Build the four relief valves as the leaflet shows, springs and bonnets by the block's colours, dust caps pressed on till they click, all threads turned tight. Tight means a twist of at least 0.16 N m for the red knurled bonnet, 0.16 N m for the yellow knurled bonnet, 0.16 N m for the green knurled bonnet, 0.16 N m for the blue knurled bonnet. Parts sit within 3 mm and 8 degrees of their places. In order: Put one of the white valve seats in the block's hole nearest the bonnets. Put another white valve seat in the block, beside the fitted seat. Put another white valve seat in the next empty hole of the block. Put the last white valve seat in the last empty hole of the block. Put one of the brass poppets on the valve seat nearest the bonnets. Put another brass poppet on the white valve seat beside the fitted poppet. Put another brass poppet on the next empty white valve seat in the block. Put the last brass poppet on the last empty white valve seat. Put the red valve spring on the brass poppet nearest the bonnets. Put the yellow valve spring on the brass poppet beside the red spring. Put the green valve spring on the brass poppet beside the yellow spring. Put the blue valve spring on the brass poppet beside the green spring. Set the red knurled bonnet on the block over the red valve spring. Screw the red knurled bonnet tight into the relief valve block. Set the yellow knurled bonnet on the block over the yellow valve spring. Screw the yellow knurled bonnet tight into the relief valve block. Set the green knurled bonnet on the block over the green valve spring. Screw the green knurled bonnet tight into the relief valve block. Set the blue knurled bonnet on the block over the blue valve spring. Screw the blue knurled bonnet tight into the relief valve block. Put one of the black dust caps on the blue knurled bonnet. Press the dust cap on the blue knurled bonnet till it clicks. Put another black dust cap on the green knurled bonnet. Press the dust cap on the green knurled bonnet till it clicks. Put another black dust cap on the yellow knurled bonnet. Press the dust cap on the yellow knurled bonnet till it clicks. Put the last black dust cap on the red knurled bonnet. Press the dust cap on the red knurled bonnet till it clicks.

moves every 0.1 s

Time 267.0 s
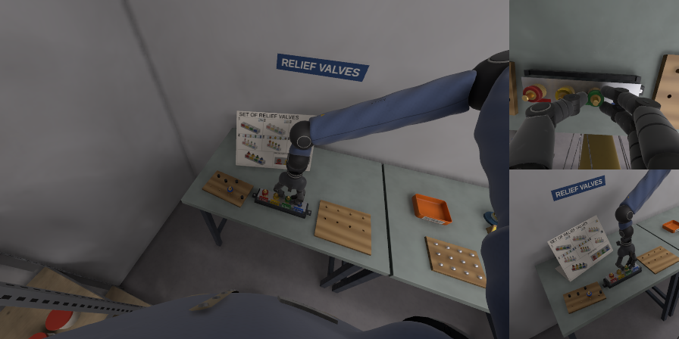C550 R537685364500600500590500457019t500478677i515520678m485520678e630545349

R500498499500549500500e509512497
R500498499500550500500
R499499499500550500500
R499499499500549500500
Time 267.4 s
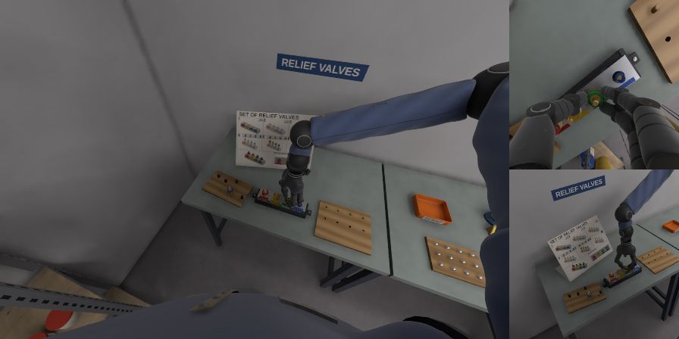C550 R538686364500600500538500408019t500478677i515520678m485520678e632551348

R500499498500549501500e507509495
R500499498500550501500
R500499498500550500500
R499499498500549500500e505513496
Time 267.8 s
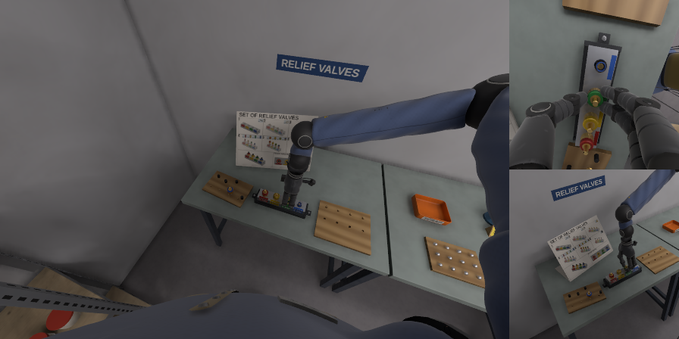C550 R538687364500600500467500406019t500478677i515520678m485520678e635556346

R499499498500549500500
R499498498500550500500e506510496
R499499498500549500500
R499499498500543500500
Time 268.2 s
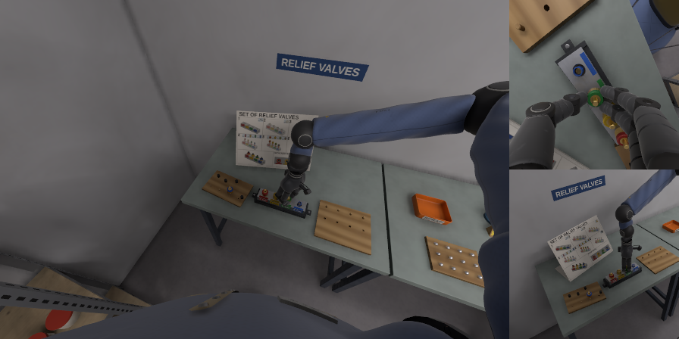C550 R538686364500600500412500452019t500478677i515520678m485520678e636560345

R499498498500535500500e504506497
R499499499500522500500
hold
hold
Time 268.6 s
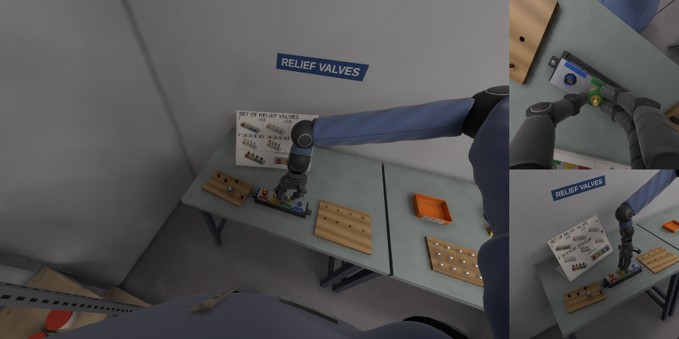C550 R538686364500600500401500484019t500478677i515520678m485520678e636561345

R498496499t500507497i500496499m500496499e501494500
R498495499500497500500t500503499i500498500m500498500e500490501
R498495499500488500500t500499500i500501500m500501500e500489501
R498495499500478500500t500498500i500502500m500502500e499491501
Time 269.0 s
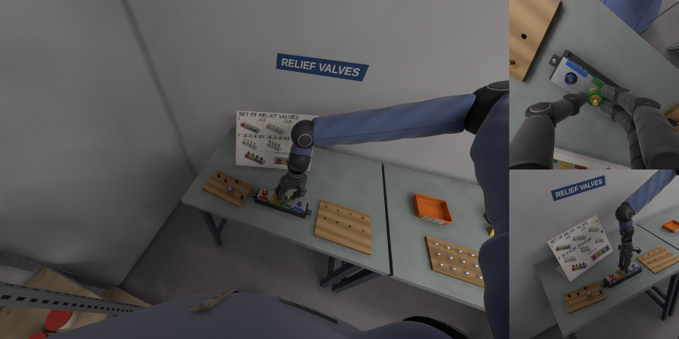C550 R538686364500600500403500477021t500477677i515521678m485521678e636558345

R499497499500466500500t500497500i500503500m500503500e498491501
R499500499500456499500
R498500501501451499500
R498501500500451500500
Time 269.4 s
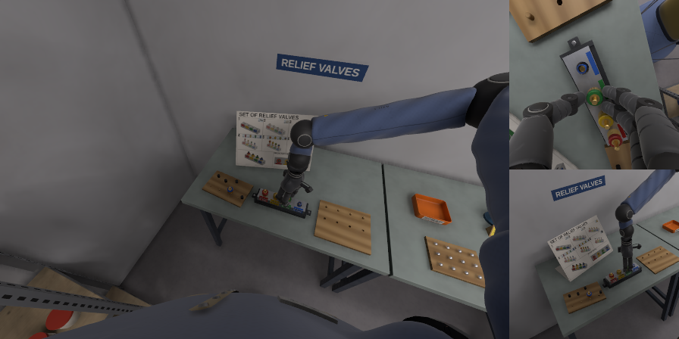C550 R538686364500600500433500426027t500474677i515523678m485524678e634555347

R499500500500451500500i500501500m500501500
R499500499500451500500e497488503
R498500499500451499500
R497498499500451499500
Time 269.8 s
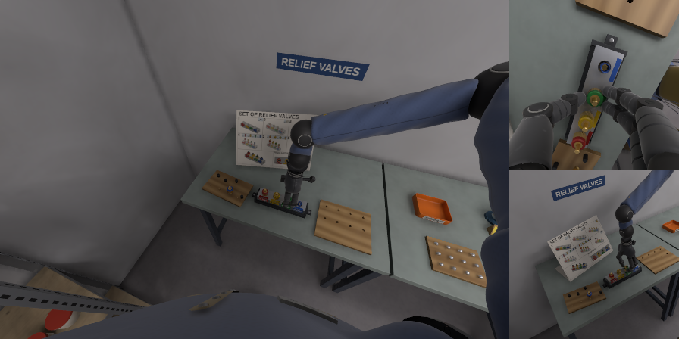C550 R538685364500600500499500400028t500474677i515524678m485524678e632549348

R498497499500451500500e496490502
R498497499501451500500
R499496499501451500500e498486501
R499497498500451499500e496488502
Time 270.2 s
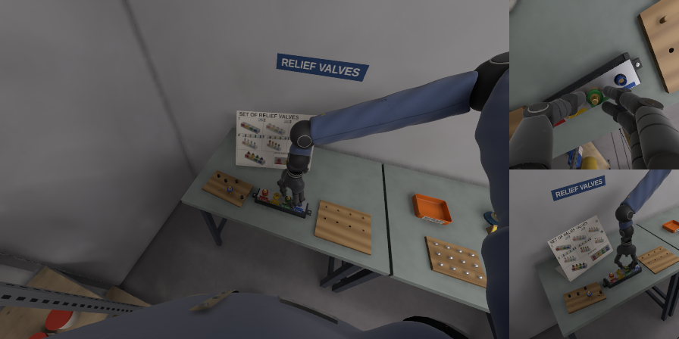C550 R537686364500600500566500425028t500474677i515524678m485525678e630545349

R499497499500451499500
R498499498500451500500e494490502
R498498499500451500500
R499499498500451499500
